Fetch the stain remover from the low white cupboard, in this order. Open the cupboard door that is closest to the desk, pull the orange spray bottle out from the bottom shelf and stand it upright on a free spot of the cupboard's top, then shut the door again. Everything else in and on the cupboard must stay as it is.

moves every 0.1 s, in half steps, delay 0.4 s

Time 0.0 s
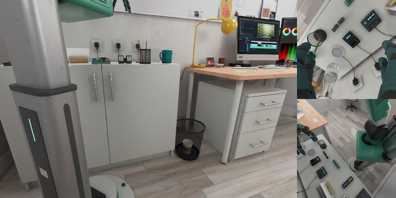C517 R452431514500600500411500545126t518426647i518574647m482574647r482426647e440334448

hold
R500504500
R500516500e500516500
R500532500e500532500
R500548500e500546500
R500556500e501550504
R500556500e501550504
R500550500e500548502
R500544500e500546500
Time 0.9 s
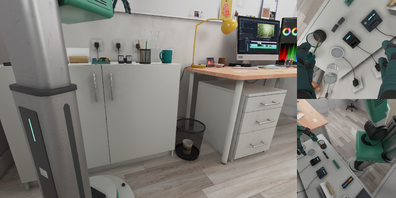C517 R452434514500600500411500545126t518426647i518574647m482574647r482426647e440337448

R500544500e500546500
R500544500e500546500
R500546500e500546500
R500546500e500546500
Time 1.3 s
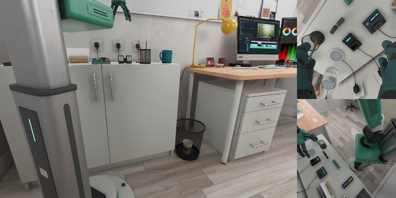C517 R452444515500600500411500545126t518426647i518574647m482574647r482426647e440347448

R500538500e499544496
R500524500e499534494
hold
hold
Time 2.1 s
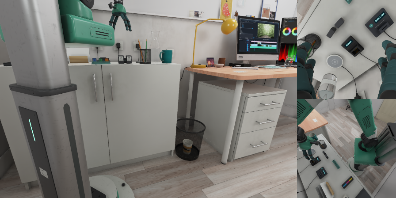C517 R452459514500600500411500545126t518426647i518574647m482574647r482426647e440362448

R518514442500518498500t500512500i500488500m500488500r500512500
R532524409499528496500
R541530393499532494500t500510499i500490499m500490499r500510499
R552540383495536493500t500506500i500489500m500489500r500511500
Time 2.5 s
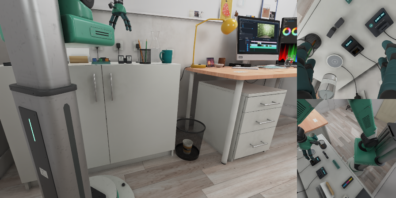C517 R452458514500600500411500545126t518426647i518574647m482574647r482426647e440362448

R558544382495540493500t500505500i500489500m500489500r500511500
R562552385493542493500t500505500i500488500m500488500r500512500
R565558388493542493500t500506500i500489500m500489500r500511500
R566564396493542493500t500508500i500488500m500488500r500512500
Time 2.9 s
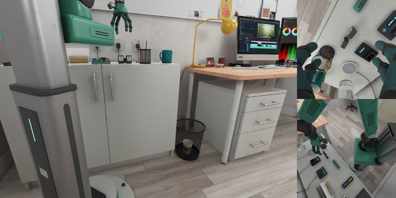C517 R458463497503600499420503561104t518440647i518560647m482560647r482440647e441357439

R568574402495544493500t500508500i500488500m500488500r500512500
R568586414497544492500t500509500i500488500m500488500r500512500
R566600425499544494500t500509500i500488500m500488500r500512500
R556612439502542498500t500509500i500495500m500495500r500505500
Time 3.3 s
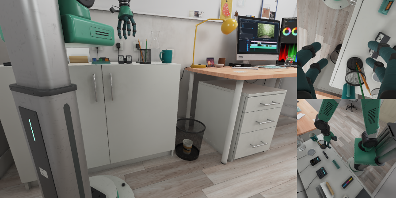C517 R471474474506600494441508580083t518447647i518546647m482546647r482454647e446355432

R546622449507542503500t500511500i500495500m500495500r500505500
R527624458512540510500t500512500
R514618465515538514500t500503500i500493499m500493499r500507499
R499600472513532516500t500512497i500479494m500479494r500521494
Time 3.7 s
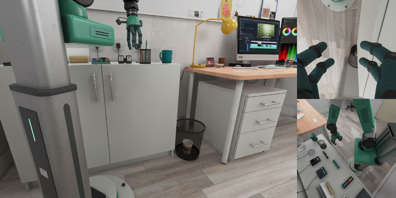C517 R483491458507599490467511594058t518458647i518532647m482532647r482468647e458359436

R490582477511528518500t500505499i500494499m500494499r500506499
R482570479512526522500t500502500i500505501m500505501r500495501
R473574472516532530500
R461576466519536535500t500498501
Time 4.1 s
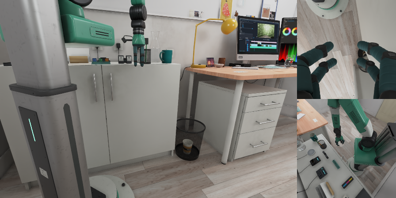C517 R488515450498600497493503600042t518468647i518526646m482526646r482474646e480375445

R455566464519538537500
R450550460517536540500
R452536458517534540500i500501500m500501500r500499500
R450526460520534541500
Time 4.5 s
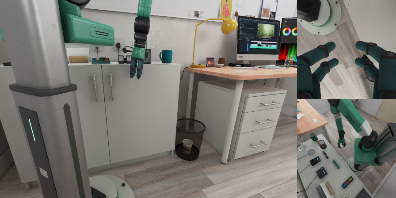C517 R483530445482598508513494599037t518472646i518526646m482526646r482474646e498391445

R453518464519536539500
R456512469522536541500
R459508477521536539500
R465508484523534538500
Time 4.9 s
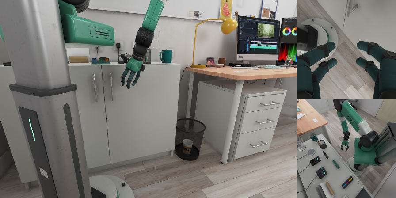C517 R473539438462589526538489592039t518472647i518527646m482527646r482473646e516409431

R468508492523532536500
R473508499523532534500
R478508504520528529500
R485508509515524526500
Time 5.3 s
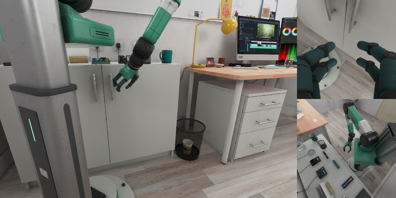C517 R464541433450571549562490578040t518472647i518528646m482528646r482472646e527426407

R490510510512520520500
R493508507509516517500
R495504505506508509500
hold
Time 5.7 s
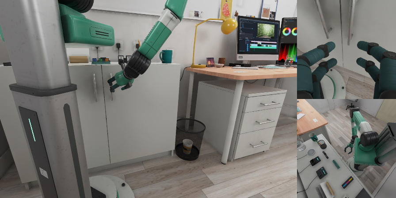C517 R459542434448551569578495562040t518472647i518528646m482528646r482472646e529442387

hold
hold
R488508521t500502500i500498500m500498500r500502500
R475514543t500505500i500495500m500495500r500505500
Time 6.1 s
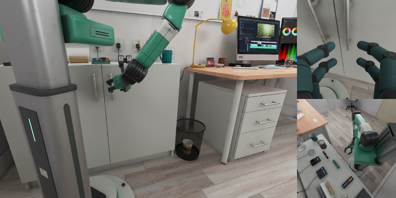C517 R458543435450542576584500555040t518472647i518528646m482528646r482472646e528452381

R461518566t500505500
R456516571t500505500i500496500m500496500r500505500
R455512567t500503499i500496499m500496499r500504499
R462508558t500510497i500486496m500486496r500514496
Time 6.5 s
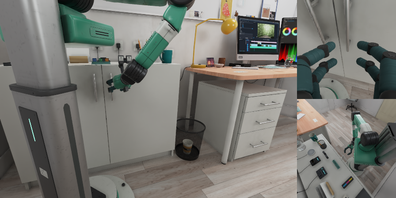C517 R457543438450542576583500555038t518473647i518527646m482527646r482473646e528452382

R472504546t500503499i500496499m500496499r500503499
R479502532t500507499i500491498m500491498r500509498
R487500519t500495502i500506502m500506502r500494502
Ri500506502m500506502r500494502
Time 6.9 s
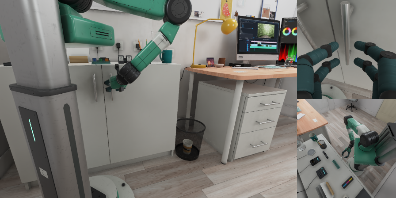C517 R449546451450542575583500555026t518479646i518521646m482521646r482479646e528461406

hold
hold
hold
Rt500505500i500496500m500496500r500504500
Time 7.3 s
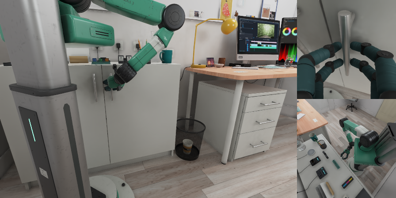C517 R445547457450542575583500555017t518483646i518516645m482516645r482484645e526464421

hold
Rt500505500i500496500m500496500r500504500
Rt500505500i500496500m500496500r500504500
Rt500505500i500496500m500496500r500504500
Rt500505500i500496500m500496500r500504500
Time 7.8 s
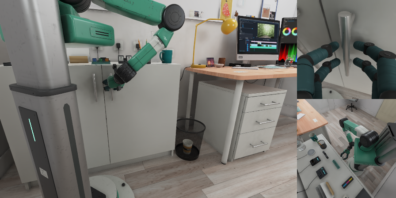C517 R445547457450542576583500555024t518480647i518520646m482520646r482480646e526464421

Rt500505500i500496500m500496500r500504500
Rt500505500i500496500m500496500r500504500
Rt500505500i500496500m500495500r500505500
Rt500504500i500496500m500501500r500499500
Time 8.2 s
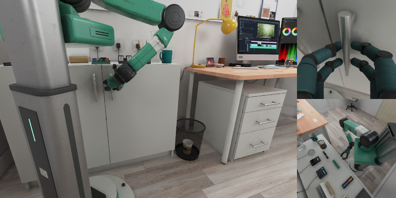C517 R445547457450542576583500555012t518487647i518515646m482515646r482485646e526464421

Ri500496500r500499500
Ri500495500
R503500493i500499499m500498499r500502499
R509500482498500498500t500509496i500489495m500487495r500513495
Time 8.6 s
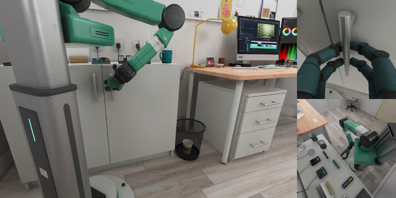C517 R445547457450542576583500555001t518493647i518510646m482512647r482488647e526464421

R516500467t500505498i500495498m500493498r500507498
R522500453496500499500t500509496i500489495m500487495r500512495
R532498439495500497500t500519489i500474485m500471485r500527485
R542498427493498495500t500529480i500461471m500458471r500540472
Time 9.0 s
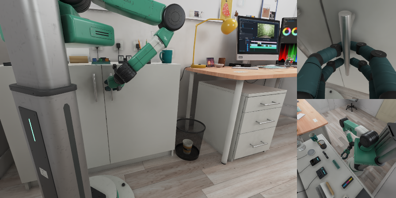C517 R445547456450542576583500555000t518495647i518508647m482513647r482488647e526464420

R552498415493498495500t500529479i500461470m500458470r500540471
R562498407493498495500t500529480i500462471m500459471r500539472
R573498401491500496500
R580498402491498494500
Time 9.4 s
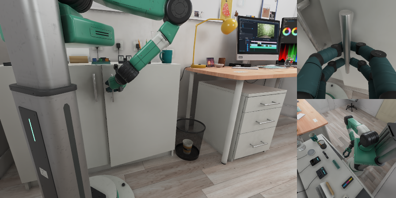C517 R450547447451545574583500555000t518496646i518506646m482512647r482490646e529461404

R586498405489498494500
R591498408491498494500
R596498413491500494500
R599498417491500494500
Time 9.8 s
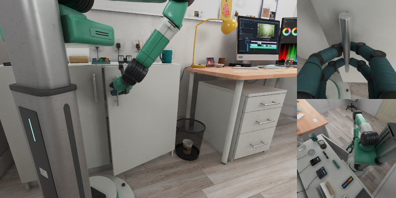C517 R461547429452550572583500556000t518497646i518506645m482511646r482490646e527451378

R604498422491498494500
R607498428491498494500
R610498433491498494500
R613498439491500494500m500464473
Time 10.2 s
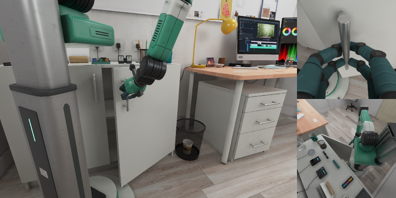C517 R478547411453557568582500557000t519497646i518506645m482509646r482490646e523439363

R614498445491500496500
R619498450491500494500
R618498458491500494500
R621498462491500494500
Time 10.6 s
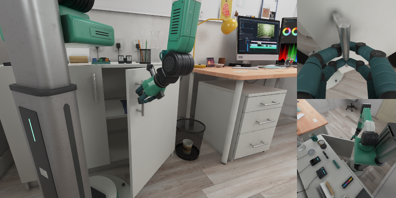C517 R498547396455563564581500558000t519497646i518506645m482507645r482491645e521432359

R616498469493500495500
R607498476493498493500
R592498483493500495500
R579498490493500495500
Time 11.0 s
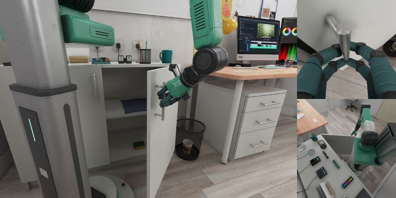C517 R520547386457568560581500558000t519497646i518506645m482507645r482492645e521433360

R568498492495500497500
R556498496495500497500
R544498498
R536498497497502496500
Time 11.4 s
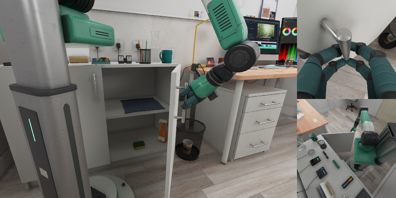C517 R540547382459572556581500559000t519497646i518506645m482508645r482492645e523440363

R532498498
R528498499
R522498500498500498500
R518498501t500527480i500463472
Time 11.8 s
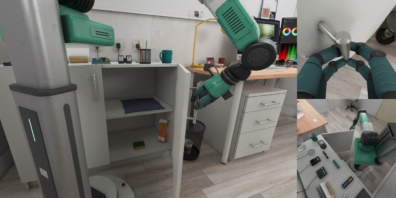C517 R551547380460574554580501559000t519497646i518506645m482507645r482492645e524448365

R514498499t500522485i500470479m500470480r500531480
Rt500515490i500478486m500478487r500523487
Rt500508494i500488493m500487493r500514493
Rt500501498i500498498m500496498r500504498
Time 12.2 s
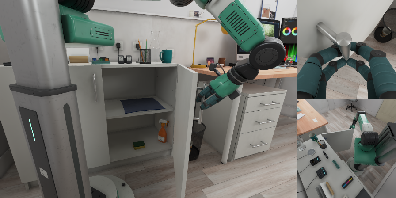C517 R556547380461575553581500559000t519497646i518506645m482507645r482492645e524452366

Rt500499499i500501500m500499499r500502499
Ri500501500r500501499
Rt500496500i500504501m500503500r500498500
Rt500488501i500511502m500508501r500492501
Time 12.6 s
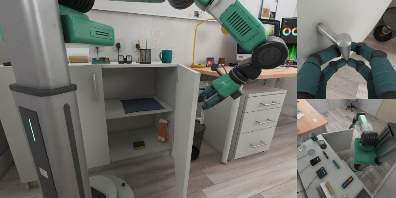C517 R557547380461575553581500559000t519496645i518506645m482507645r482492645e524454367

Rt500484502i500515502m500512502r500488502
Rt500487501i500512501m500510501
Rt500494500i500506500
Rt500499500m500503500
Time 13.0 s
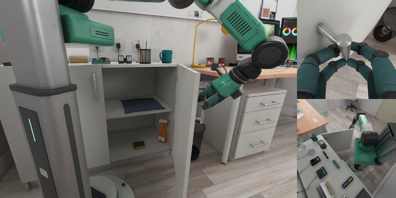C517 R557546380461575553581500559002t519492645i518510645m482509645r482491645e524454366

Ri500499500r500499500
Rt500501500i500499500
Rt500501500
hold
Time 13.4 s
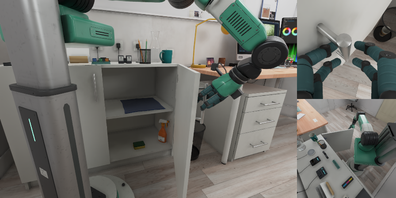C517 R557546380461575553581500559029t519477646i518522647m482520646r482480647e524454367

hold
R510484488498500498500t500501500i500499500
R521466472495500495500
R537444446492502489500
R542434429494504487500
R535430404497510486500
R512440388506514487500
R467460386517516493500
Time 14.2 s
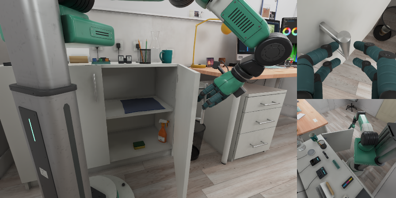C517 R559544378462577552581500559026t519479646i518521647m482520646r482480647e524452366

R423486402525516502500
R387510439532514510500
R372526477535510514500
R364532513535510516500
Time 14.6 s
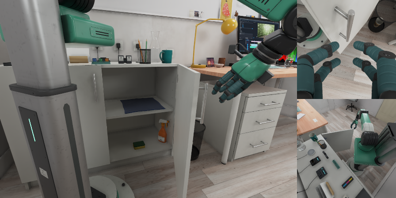C517 R565531361472581552584494554025t519480646i518521647m482520646r482480647e520449357

R366532537533510516500
R375530561532510517500
R388530579529510515500
R407528600527510513500
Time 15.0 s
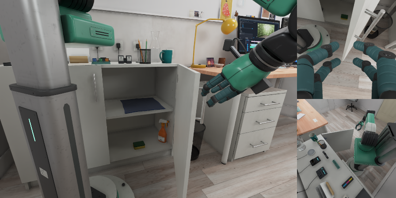C517 R546531348475567569589487544025t519480646i518521647m482520646r482480647e511446341

R419528612525510514500
R435526624523510512500
R445524630523510512500
R453518631521508512500
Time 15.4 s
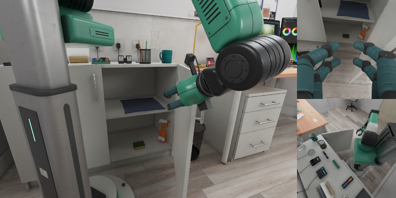C517 R522536359475548584593488535025t519480646i518521647m482520646r482480647e506444334

R453518635521508512500
R455516632520508511500
R454514628518510511500
R458512615516508511500
